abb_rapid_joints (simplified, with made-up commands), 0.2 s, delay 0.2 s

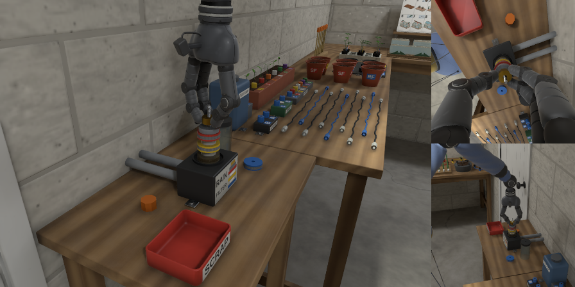R joints 146 2 -139 109 -32 37 -160, 694 52 176, 5 0 -100, 99 -12 5, 16, tips 0 -19 176, 15 19 178, -15 19 178. Torso joints 516. Camera 272 492 398, 61 -67 -42, -73 -68 2
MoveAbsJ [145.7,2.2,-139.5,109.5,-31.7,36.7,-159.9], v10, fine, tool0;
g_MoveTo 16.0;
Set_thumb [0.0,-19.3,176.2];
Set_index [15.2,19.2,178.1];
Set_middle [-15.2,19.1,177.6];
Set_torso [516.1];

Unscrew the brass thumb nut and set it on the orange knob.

MoveAbsJ [146.7,2.5,-139.0,108.9,-32.2,38.5,-160.3], v100, fine, tool0;
g_MoveTo 1.2;
Set_thumb [0.0,-10.3,173.2];
Set_index [15.2,12.2,175.1];
Set_middle [-15.2,12.1,175.6];
